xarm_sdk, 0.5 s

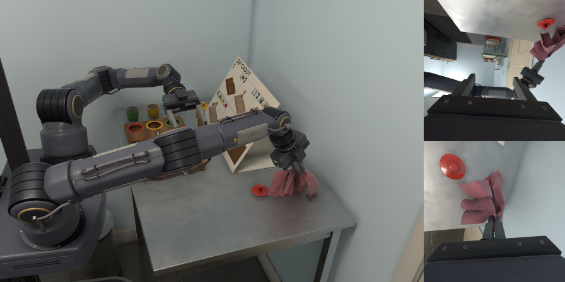R 766 -45 152, 48 11 -87, 76 45 48, 2. L 455 130 234, 22 -93 -31, 97 23 0, 85. Base. Camera 323 -946 900, 15 81 -56, 98 -17 2
right.set_servo_cartesian([765.5, -44.8, 151.6, 151.1, 7.7, 116.4])
right.set_gripper_position(17)
left.set_servo_cartesian([454.9, 129.7, 234.1, -179.5, 72.0, 103.7])
left.set_gripper_position(658)
base.move(0.0, 0.0, 0.0)

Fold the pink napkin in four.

right.set_servo_cartesian([740.3, -49.8, 297.3, 146.2, 5.6, 111.8])
right.set_gripper_position(34)
left.set_servo_cartesian([454.8, 129.9, 234.2, -179.5, 72.0, 103.7])
